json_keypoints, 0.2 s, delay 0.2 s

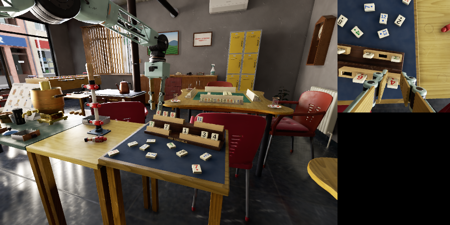R 1037 -349 148, -11 2 -99, 16 99 0, 35. Base. Camera 238 -715 370, 90 33 -29, 34 -94 -1
{"arm": {"points": [1049.8, -351.0, 267.1, 1032.4, -375.9, 147.9, 1041.1, -322.0, 147.9]}, "base": [0.0, 0.0, 0.000]}

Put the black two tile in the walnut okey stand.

{"arm": {"points": [1010.4, -352.3, 282.8, 977.5, -370.0, 165.6, 991.0, -317.0, 166.5]}, "base": [0.1, 0.0, 0.000]}
